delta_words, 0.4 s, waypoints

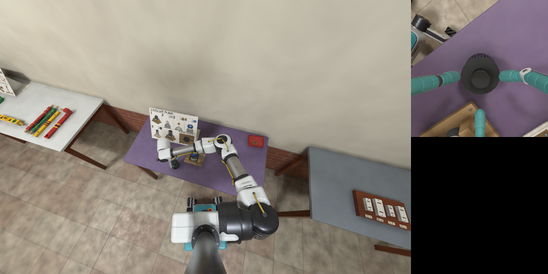R -255 1106 383, 1 100 0, -14 1 99, 61, tips 0 -37 199, 32 18 199, -32 19 199. Base. Camera 1215, 0 88 48, 100 0 0

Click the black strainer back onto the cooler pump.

R left 1 down 8 ccw 4 open 1t500500500i500500500m500501500 B500500500
